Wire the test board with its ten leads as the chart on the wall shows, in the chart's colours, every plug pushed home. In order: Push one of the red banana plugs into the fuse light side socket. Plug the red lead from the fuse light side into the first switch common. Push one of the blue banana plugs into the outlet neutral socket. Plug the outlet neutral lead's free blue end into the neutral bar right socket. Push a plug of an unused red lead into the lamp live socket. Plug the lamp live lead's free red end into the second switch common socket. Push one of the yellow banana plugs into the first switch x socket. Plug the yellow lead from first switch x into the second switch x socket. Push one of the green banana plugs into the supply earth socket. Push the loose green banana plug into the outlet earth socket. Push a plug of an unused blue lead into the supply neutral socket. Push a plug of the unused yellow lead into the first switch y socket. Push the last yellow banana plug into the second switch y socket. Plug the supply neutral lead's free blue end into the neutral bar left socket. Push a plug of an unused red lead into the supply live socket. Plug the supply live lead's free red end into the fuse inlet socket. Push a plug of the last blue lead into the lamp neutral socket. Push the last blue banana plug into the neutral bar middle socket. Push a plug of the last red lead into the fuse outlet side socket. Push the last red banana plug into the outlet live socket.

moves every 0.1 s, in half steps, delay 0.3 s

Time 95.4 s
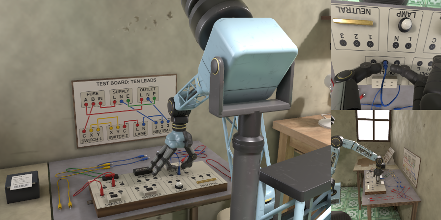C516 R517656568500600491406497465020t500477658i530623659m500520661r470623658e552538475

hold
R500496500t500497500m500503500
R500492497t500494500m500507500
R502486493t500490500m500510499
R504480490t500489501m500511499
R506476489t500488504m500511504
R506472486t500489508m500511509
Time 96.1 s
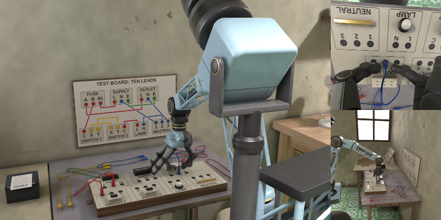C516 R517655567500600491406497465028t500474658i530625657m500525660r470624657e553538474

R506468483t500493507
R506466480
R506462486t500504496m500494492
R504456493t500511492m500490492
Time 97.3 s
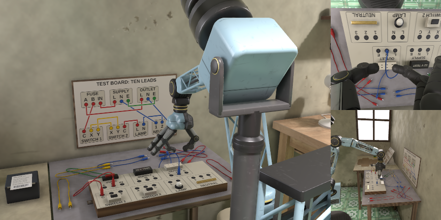C516 R517637576497600492404495472031t500471657i530625657m500525660r470624657e553538475

R482502611504520504500t500501500i500500499m500499500r500501500
R483502610506520506500t500503500i500501499
R484504611506520506500t500504498i500499501m500494498r500499501
R483508610506518506500t500501500i500501500m500501500r500501500
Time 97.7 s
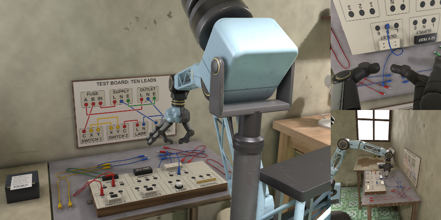C516 R514636598494600494401493485024t500474658i530624658m500521659r470623658e545546493

R483520604506516503500t500501501m500502501
R485540597506514503500t500500501
R487558585506512503500
R490570573504508504500
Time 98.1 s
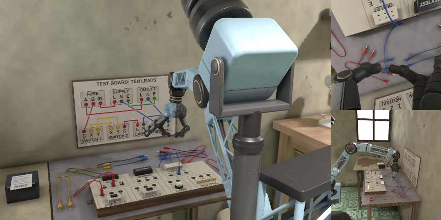C516 R510637623490599497401490499018t500477657i530624657m500518659r470624657e540560514

R492574552503506503500
R495574530
R497568511e487514510
R499556501
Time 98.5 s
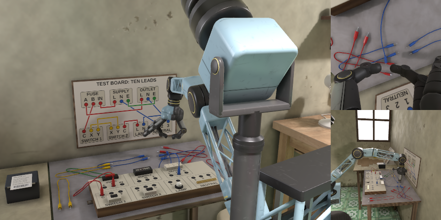C516 R507647638488599500401488506020t500477658i530625657m500520660r470625657e538569525

R500538500
hold
R501504499
R499500499
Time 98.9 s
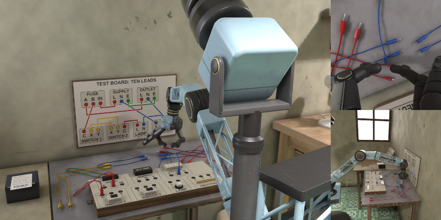C516 R507660642488599500401488507020t500477658i530625657m500520660r470625657e536574529

hold
hold
hold
R499504499500490500500
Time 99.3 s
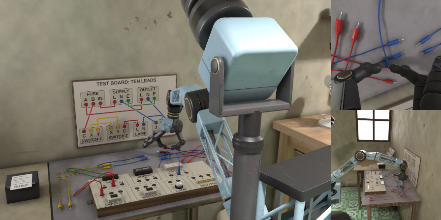C516 R507663642488599501401488507020t500477658i530625657m500520660r470625657e536574529

R496508498500480500500
R494514497500472500500
R494516497500474500500
R494518497500482500500
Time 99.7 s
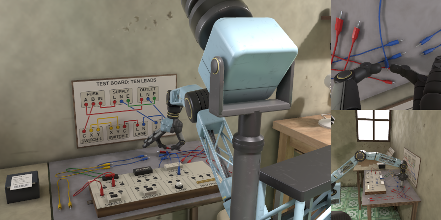C516 R506663641488599500401488503020t500477658i530625657m500520660r470625657e536574530

R497518500
R499516499500498500500
R500514500
hold
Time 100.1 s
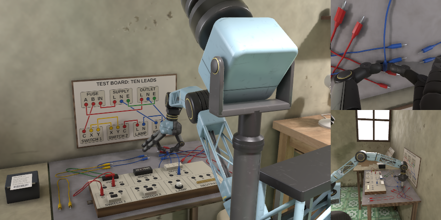C516 R505667641488599498401488488020t500477658i530625657m500520660r470625657e537576531

hold
hold
hold
hold
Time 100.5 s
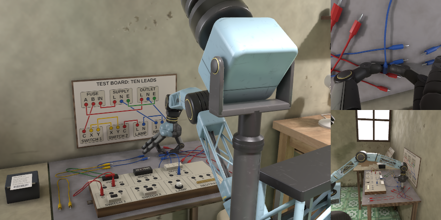C516 R505669641488599498402488488020t500477658i530625657m500520660r470625657e536576532

hold
hold
R501500499
R500500497
R500502497
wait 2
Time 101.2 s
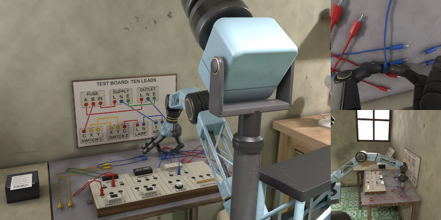C516 R505668641488599498402488488020t500477658i530625657m500520660r470625657e536576532

Rt500502500m500499500
Rt500506500m500495500
hold
Rm500496500
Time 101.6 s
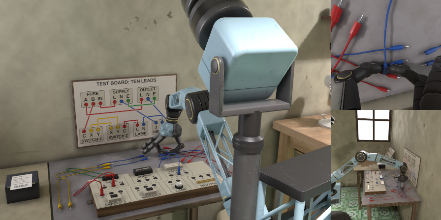C516 R505669641488599499402488488020t500477658i530625657m500520660r470625657e537576531

Rt500503500m500495500
Rt500503500
Rt500504500m500495500
Rt500499500m500499500
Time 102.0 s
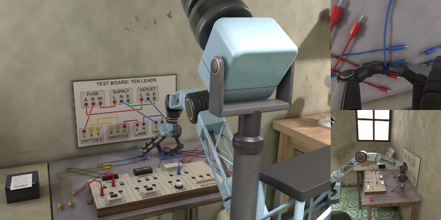C516 R505669641488599498402488488010t500482658i530625657m500516660r470625657e536576531

Rt500500498i500499501m500497498r500498502
Rt500501498i500495505m500496497r500493506
Rt500502498i500491507
Rt500503499i500492507r500492506
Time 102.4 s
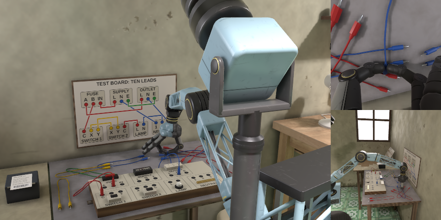C516 R505669641488599498402488488005t500484658i530625657m500512660r470625657e536576531

Ri500492506r500492506
Ri500492506r500492506
Rr500492505
Ri500495503r500493505
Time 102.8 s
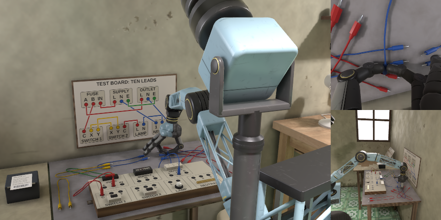C516 R505669641488599498402488488005t500483658i530616664m500512659r470616664e536576531

Rt500505497i500498501m500492496r500495503
R500498500t500506497i500498501m500490495r500496502
R500494500t500507497i500497502r500499501
R500488500t500507496i500496502m500489494r500497501
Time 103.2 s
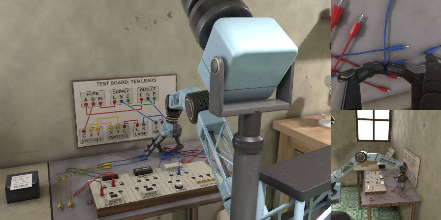C516 R505669641488599498402488488005t500484658i530608670m500512659r470607670e536576531

R500474500t500508496m500488494
R500458500t500509495i500497502m500487493r500498501
R501440499500504500500i500495502m500486492r500496502
R504430493497512500500t500510495m500485492r500494503
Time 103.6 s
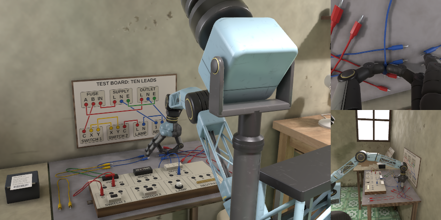C516 R505667641488599498402488488005t500484658i530604672m500512660r470603673e537575531

R510428488494526500500
R516440479489542500500i500496502r500496502
R520456475486554500500
R519470474484558501500
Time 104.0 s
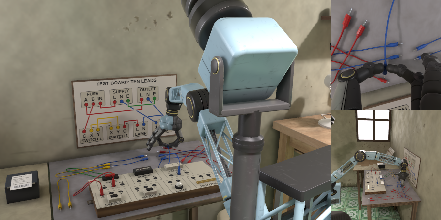C516 R506657640488599499401488491005t500484658i530599674m500512660r470599674e537573529

R518482475484560504500e500488486
R518494478484560507500e502488484
R516500479486560508500
R518498478486558508500
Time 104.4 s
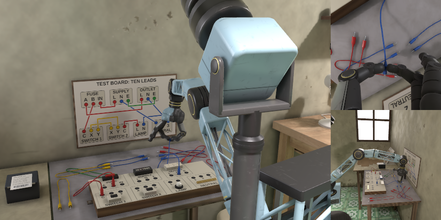C516 R509647635486599495404488525004t500484659i530596676m500512661r470595676e538569526

R518500478487558510500
R518500478490560510500
R516498476491560511500
R515498478493560513500
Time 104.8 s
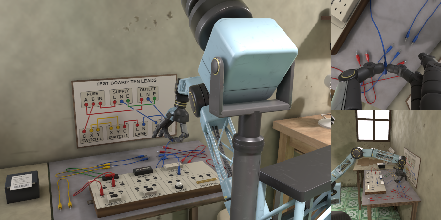C516 R512647630478597492427488567004t500484659i530595676m500512661r470595676e540565521

R517500481494558514500
R518498478495558515500
R516498476497560514500
R518498478497560514500
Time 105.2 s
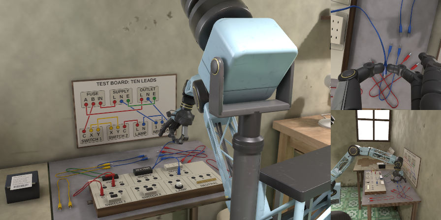C516 R515647626468595499462488592004t500484659i530595676m500512661r470595676e543558513

R516498476500560514500e506462436
R518500478502560514500
R516498476504560513500
R516498476505558514500
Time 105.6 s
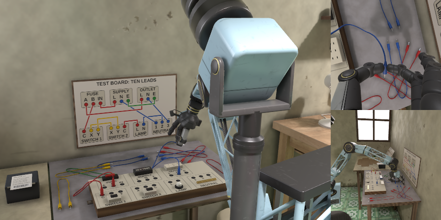C516 R518646622460591511504489599004t500484659i530595676m500512661r470595676e545550502

R516498476507558513500
R515498475508560512500
R518500475510560510500
R518502472510560510500
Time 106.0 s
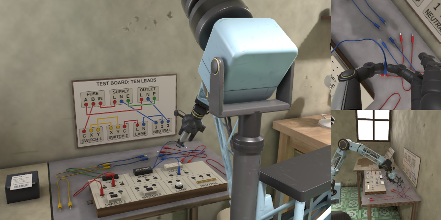C516 R522646618459586531545489589004t500484659i530595676m500512661r470595676e547543488

R519502471511556509500
R518504472511548506500
R516510474510542504500
R513520482507534502500
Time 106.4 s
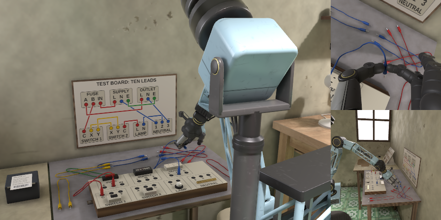C516 R525647614468582548574490566004t500484659i530595676m500512661r470595676e549539477

R507528487506524500500
R504532493503512500500
R503532497
R503522500
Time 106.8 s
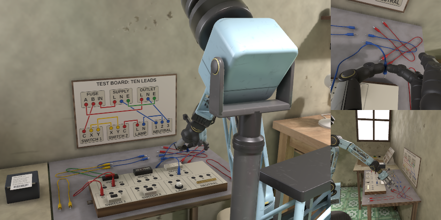C516 R529649609481577561591490540004t500484659i530595676m500512661r470595676e550537468

hold
hold
hold
R502506496
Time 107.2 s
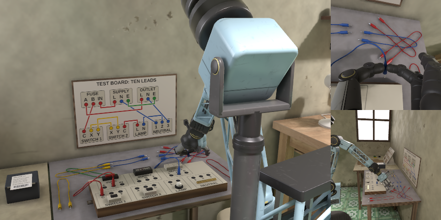C516 R529654608485576563593490535004t500484659i530595676m500512661r470595676e549537470

R503510489501500499500t500508495i500499500m500487492r500499500
R506514486503500500500t500506496m500489493
R506514486m500491494
R507512487t500505497m500492495
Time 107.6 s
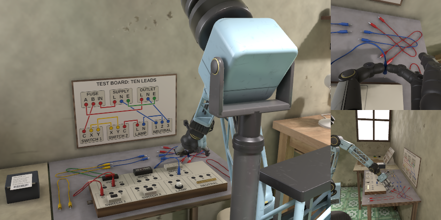C516 R529655608485576563593490535004t500484659i530595676m500512661r470595676e549537470

R502508487t500504497
R502502490496500498500m500493496
R500498494489502497500
R499496496485502495500t500504498i500501500r500501500e470504498
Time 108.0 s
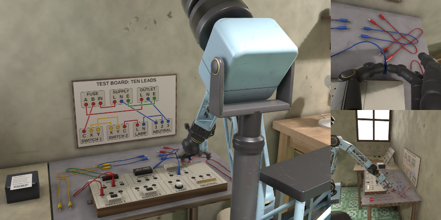C516 R531658605485575564593489535004t500484659i530594676m500512660r470594676e552537469

R500494497486502494500m500494497r500502499
R503494497482502492500i500502499r500502499
R499492496476502489500i500502499r500502499
R500492497469504488500i500502499r500502499
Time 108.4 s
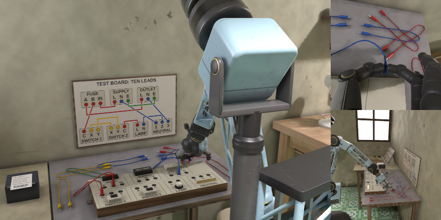C516 R530658604486579560593490535005t500484658i530595676m500512660r470594676e548537468

R503492497469504488500i500502499r500502499
R500494497469504488500i500502499r500502499
R502494496469504488500
R502494496468504486500
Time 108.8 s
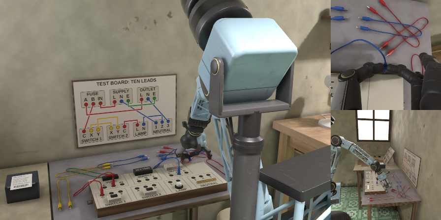C516 R531657603492588547593490535005t500484659i530597675m500512660r470596675e541539470

R502494496468504486500
R500496494469504488500
R502498496468502489500
R502500496468502489500i500501499r500502499
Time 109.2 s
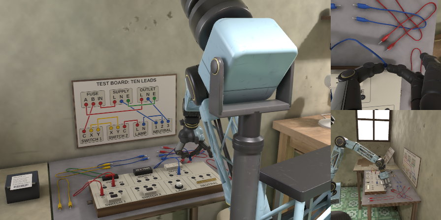C516 R532655601501596528593489534005t500484659i530598674m500512660r470598675e531543476

R502500496468502489500
R502498496469504488500
R502500496469504488500
R500502497476502492500
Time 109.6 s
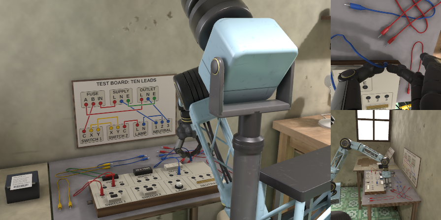C516 R532654599510599504593489535004t500484659i530599674m500512660r470599674e522551488

hold
R503498500497500500500
hold
hold
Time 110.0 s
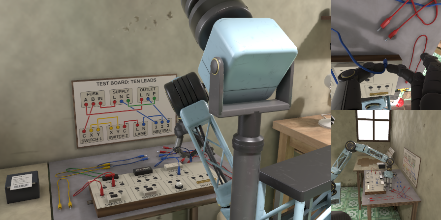C516 R532654598516598487593489534004t500484659i530599674m500512660r470600674e518557496

hold
hold
Rt500505497i500503499m500492496r500502499
R500498500t500510494i500504498m500485491r500504498
